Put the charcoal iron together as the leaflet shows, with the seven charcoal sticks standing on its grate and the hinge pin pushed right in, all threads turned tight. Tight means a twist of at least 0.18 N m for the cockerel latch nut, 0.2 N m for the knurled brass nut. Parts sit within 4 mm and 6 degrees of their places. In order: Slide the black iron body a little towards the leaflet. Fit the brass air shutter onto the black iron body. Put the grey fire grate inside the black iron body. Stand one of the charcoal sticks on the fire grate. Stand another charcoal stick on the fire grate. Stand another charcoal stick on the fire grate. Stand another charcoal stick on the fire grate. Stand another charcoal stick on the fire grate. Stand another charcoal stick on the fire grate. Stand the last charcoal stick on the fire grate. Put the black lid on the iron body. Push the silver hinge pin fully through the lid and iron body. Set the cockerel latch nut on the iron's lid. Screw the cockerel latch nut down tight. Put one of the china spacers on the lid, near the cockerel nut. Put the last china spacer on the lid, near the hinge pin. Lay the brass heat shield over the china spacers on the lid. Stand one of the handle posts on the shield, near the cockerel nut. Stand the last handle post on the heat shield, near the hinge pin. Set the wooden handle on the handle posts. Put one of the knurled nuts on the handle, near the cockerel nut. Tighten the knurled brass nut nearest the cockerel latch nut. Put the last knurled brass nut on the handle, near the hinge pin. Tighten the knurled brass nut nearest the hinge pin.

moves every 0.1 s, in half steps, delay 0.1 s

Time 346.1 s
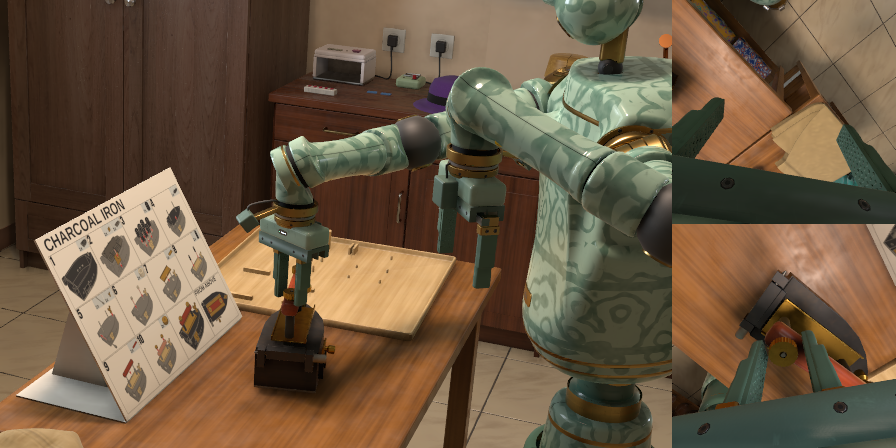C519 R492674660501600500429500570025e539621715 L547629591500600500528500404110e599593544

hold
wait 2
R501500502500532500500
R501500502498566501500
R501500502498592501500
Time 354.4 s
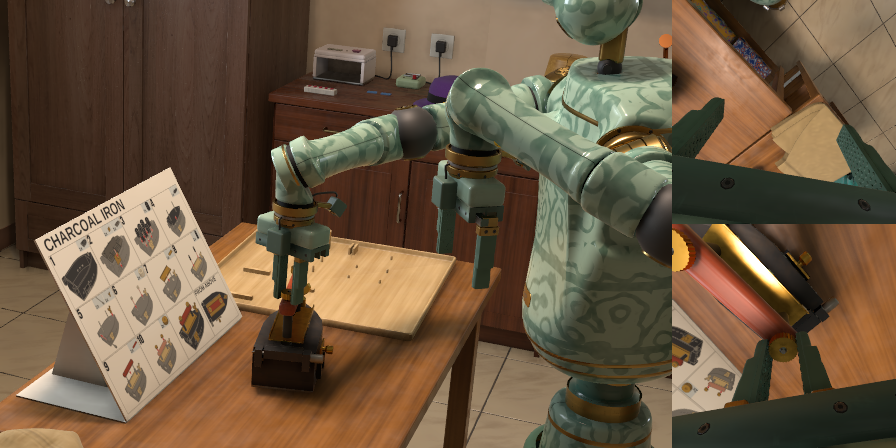C519 R491674659499600500573501432025e538617717 L546629591500600500528500404110e599593544

R508502503498552496500
R510502502498540496500
R510502502498538496500
R509504500498538496500
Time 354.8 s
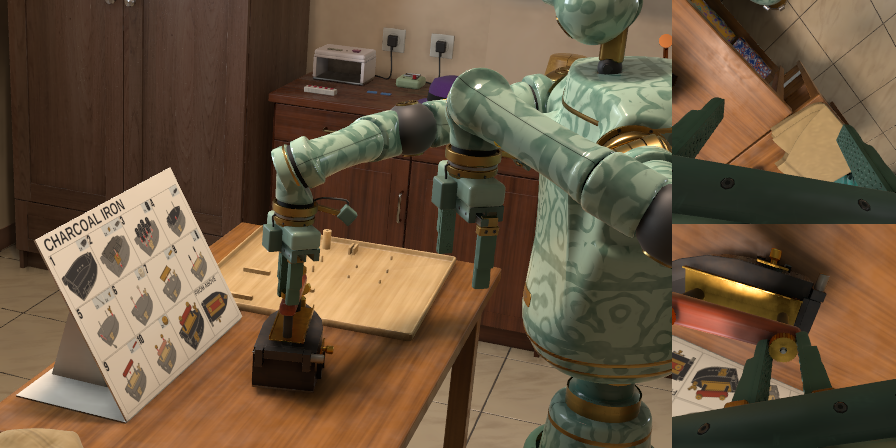C519 R491674660499600500537501407025e537615717 L546629591500600500528500404110e599593544

R507504501499536498500
R507504501499536498500
R507504501498538496500
R509504500498538496500
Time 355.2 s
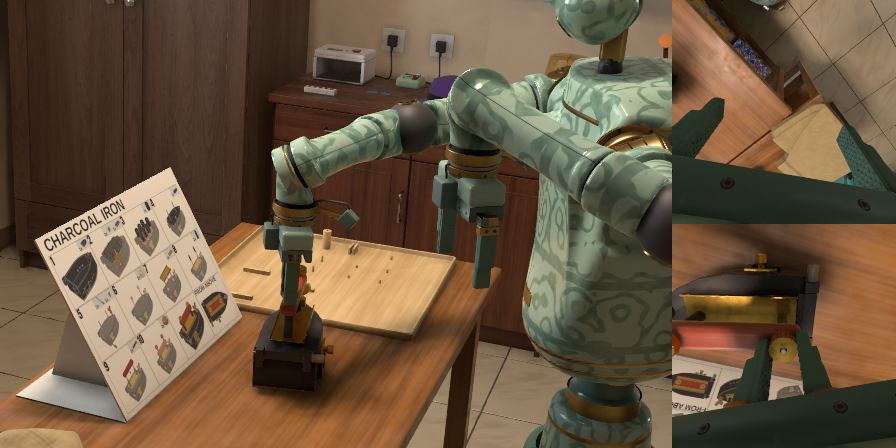C519 R491674660499600501512501401025e537615717 L547629591500600500528500404110e599593544

R508504498497536499500
R508504498497536499500
R508504498496536497500
R503498501500490500500
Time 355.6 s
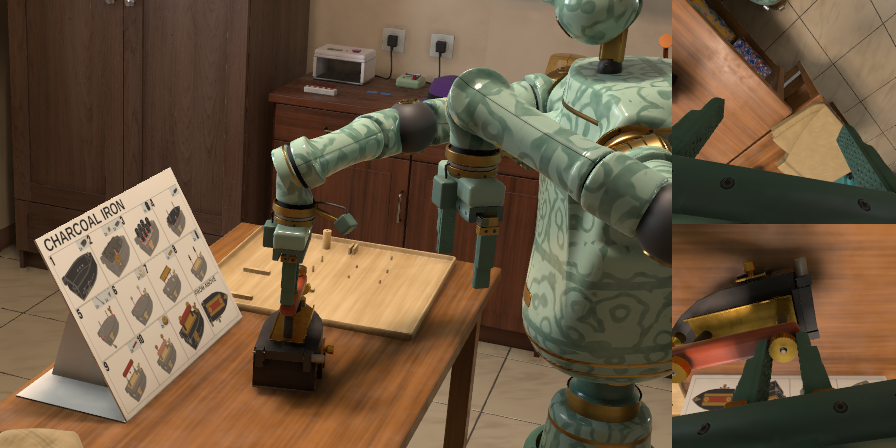C519 R491674660499600501486501401025e537614716 L546629591500600500528500404110e599593544

hold
hold
hold
hold
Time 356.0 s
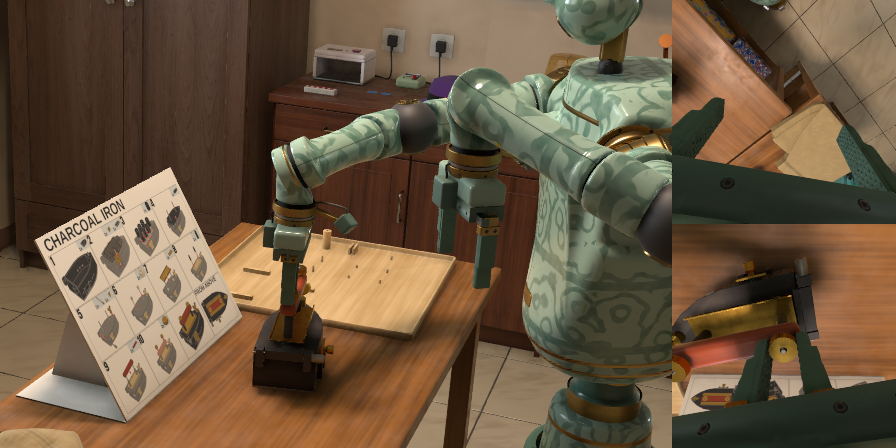C519 R491674660499600501491501400025e537614716 L547629591500600500528500404110e599593544

R503498501500512500500
R503498501500526500500
R503498501498532501500
R503498501498530501500
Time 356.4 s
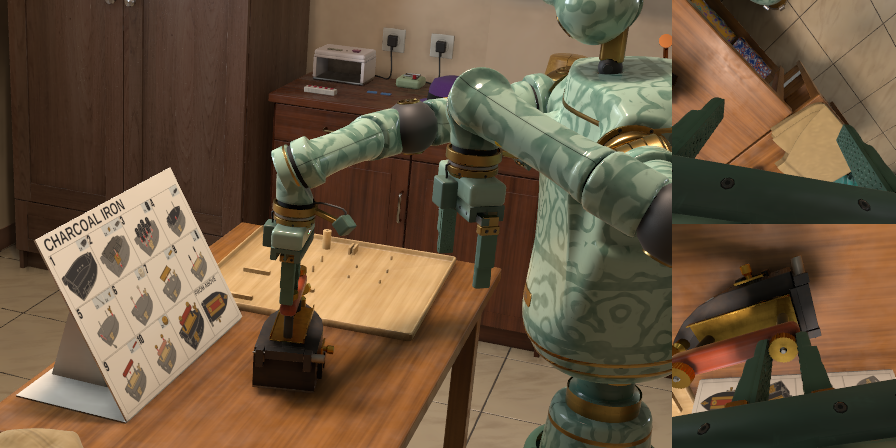C519 R491674660499600501480501402025e538614716 L547629591500600500528500404110e599593544

R502498499498520501500
hold
hold
hold
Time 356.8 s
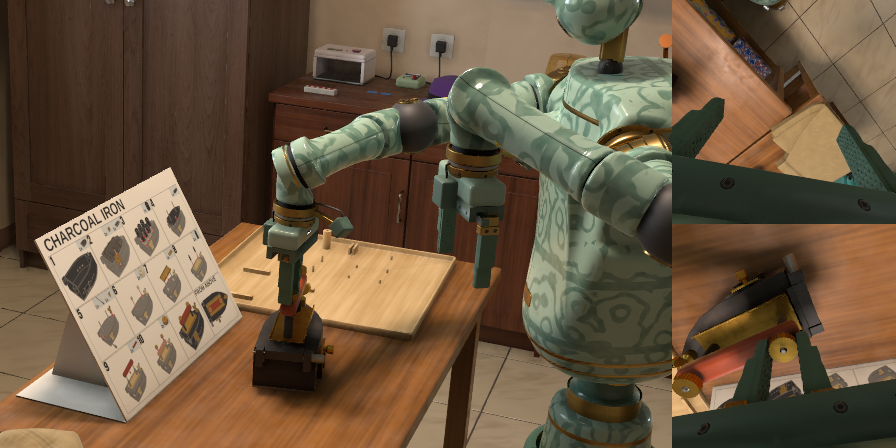C519 R491674660498600502470501405025e537614716 L547629591500600500528500404110e599593544

R502498499498508501500
R502498499498514501500
R502498499497516499500
R502498499497516499500
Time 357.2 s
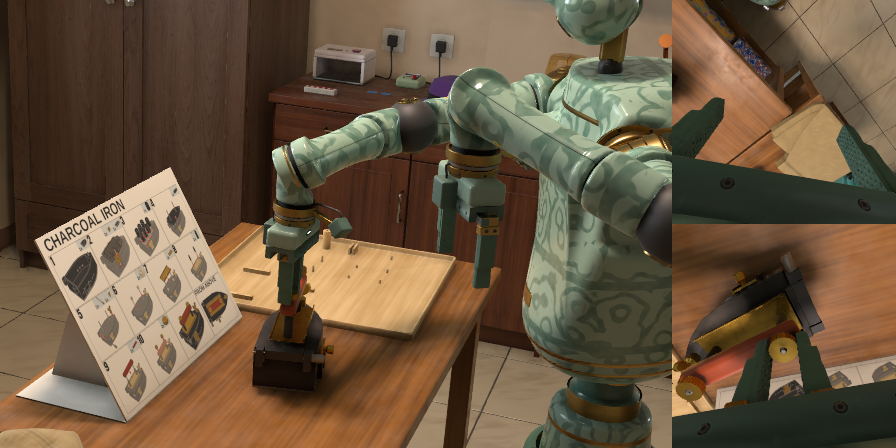C519 R491674660498600502464501407025e537614716 L547629591500600500528500404110e599593544

hold
hold
R502498499498508501500
R502498499498512501500
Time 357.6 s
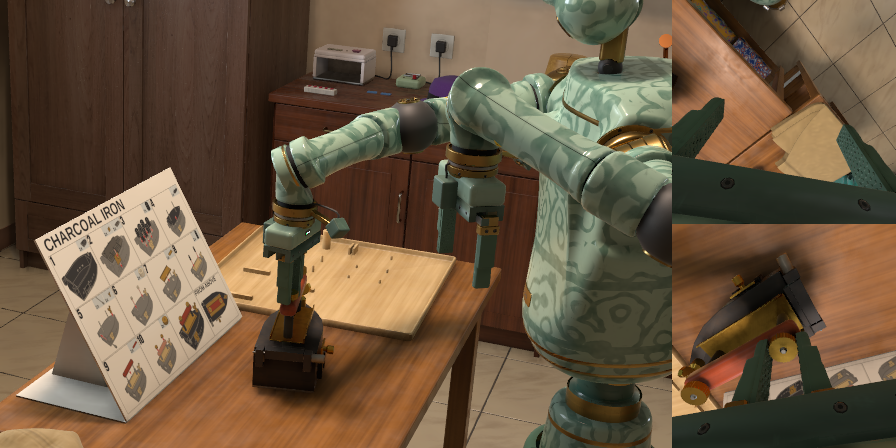C519 R491674660499600501459501409025e538614716 L547629591500600500528500404110e599593544

R502498499498514501500
R502498499498514501500
hold
hold
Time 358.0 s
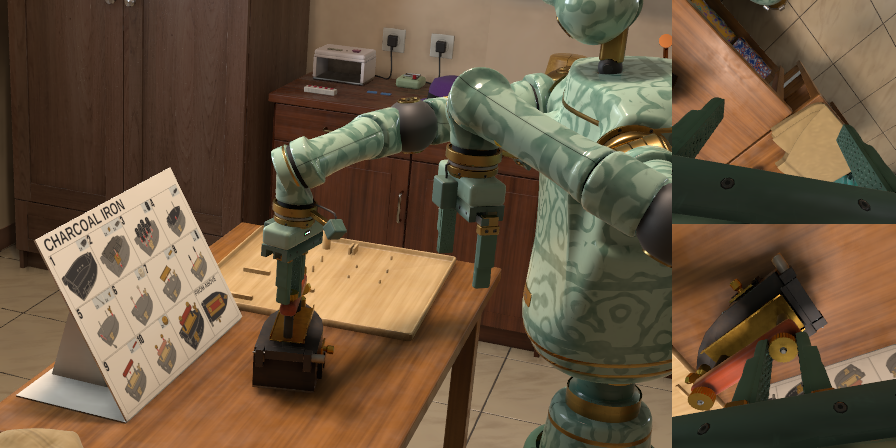C519 R491674660499600501451501413025e537614716 L547629591500600500528500404110e599593544

R502498499498510501500
R502498499498516501500
R502498499498518501500
R502498499498518501500
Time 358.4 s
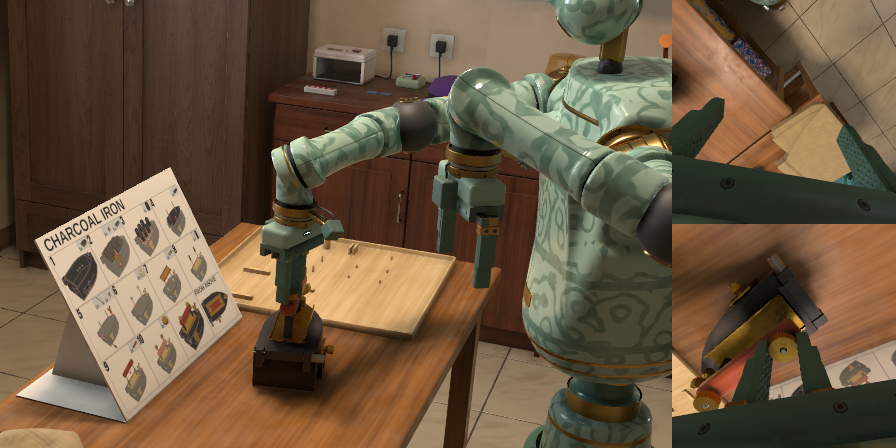C519 R491674660499600502445501416025e537614716 L547629591500600500528500404110e599593544

R502498499498512501500
hold
hold
R501498497498510501500
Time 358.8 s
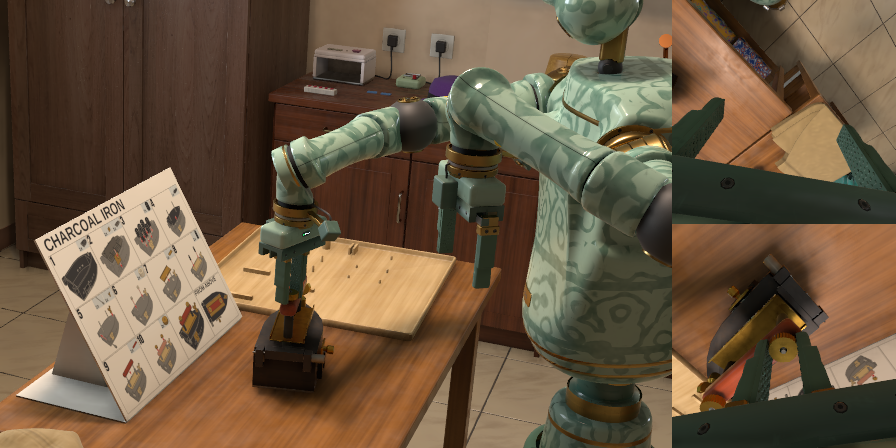C519 R491674660499600502440501420025e537613716 L547629591500600500528500404110e599593544

R501498497498516501500
R501498497498518501500
R501498497498518501500
R501498497498512501500
